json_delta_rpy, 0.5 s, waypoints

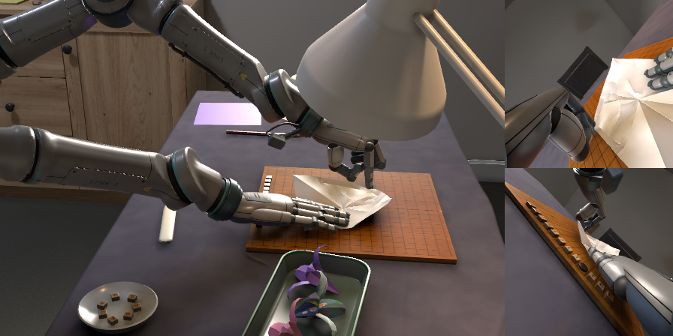R 670 224 705, 30 16 -94, 76 55 34, 27, tips 56 104 75, 27 140 92, 4 151 96, -18 142 92, -40 120 81. L 752 400 760, 35 15 -93, -94 -2 -35, 0, tips 21 -45 80, 18 -50 119, 6 -36 87, -8 -31 78, -19 -32 71. Camera 964 -618 1255, -35 84 -42, 92 39 0

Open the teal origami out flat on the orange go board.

{"right": {"position": {"x": 0.3, "y": 0.1, "z": -0.1}, "grip": 0.28, "thumb": {"thumb_x": 0.0, "thumb_y": 0.1, "thumb_z": -0.1}, "index": {"index_x": 0.1, "index_y": -0.4, "index_z": 0.0}, "middle": {"middle_x": 0.0, "middle_y": -0.3, "middle_z": 0.6}, "ring": {"ring_x": 0.0, "ring_y": -0.4, "ring_z": -0.5}}, "left": {"position": {"x": -2.4, "y": -10.4, "z": 29.3}, "thumb": {"thumb_x": -0.5, "thumb_y": -0.4, "thumb_z": -0.5}, "index": {"index_x": 0.2, "index_y": 0.2, "index_z": -0.4}, "middle": {"middle_x": 0.4, "middle_y": -0.4, "middle_z": 0.5}, "ring": {"ring_x": -0.6, "ring_y": 0.0, "ring_z": 0.9}, "little": {"little_x": 0.2, "little_y": 0.0, "little_z": -0.1}}}
